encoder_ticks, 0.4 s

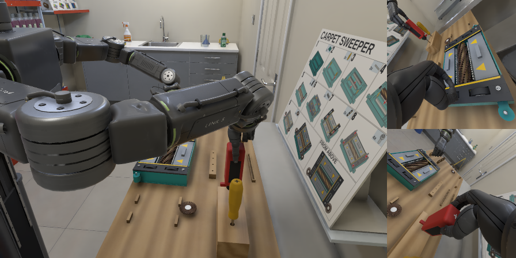R joints 89 48 -90 79 115 -61 -49, 589 -193 228, 4 0 -100, 29 96 1, 35, tips 12 13 104, 18 61 105, 4 62 105, -9 36 47, -18 35 43. L joints 79 61 -99 96 116 -49 -62, 482 223 101, 0 0 -100, -15 99 0, 0, tips 14 -34 90, 16 -43 92, 6 -36 59, -9 -34 52, -18 -33 47. Torso joints 813. Base. Camera 397 -694 548, 16 88 -44, 99 -17 1
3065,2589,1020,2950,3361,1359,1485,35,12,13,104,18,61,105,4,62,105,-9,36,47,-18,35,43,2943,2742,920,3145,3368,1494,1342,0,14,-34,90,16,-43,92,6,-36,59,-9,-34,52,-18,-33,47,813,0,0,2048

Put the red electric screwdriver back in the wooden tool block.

3062,2588,1002,2948,3368,1377,1474,20,16,57,85,18,40,98,4,39,94,-9,36,47,-18,35,43,2944,2742,920,3146,3368,1494,1343,0,14,-35,90,16,-41,91,6,-36,59,-9,-34,52,-18,-33,47,812,0,0,2048
